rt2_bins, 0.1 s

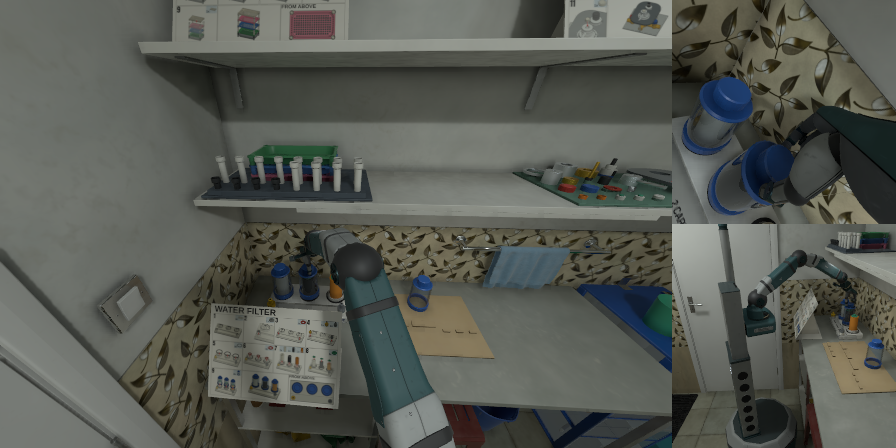R 769 70 204, 0 0 -100, 100 8 0, 34, tips 14 13 125, 15 79 125, 7 45 70. Base. Camera 27 149 847, 83 -23 -50, -27 -96 0

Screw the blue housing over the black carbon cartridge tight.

0 128 128 128 128 128 128 175 122 131 128 134 126 128 128 128 128 128 128 128
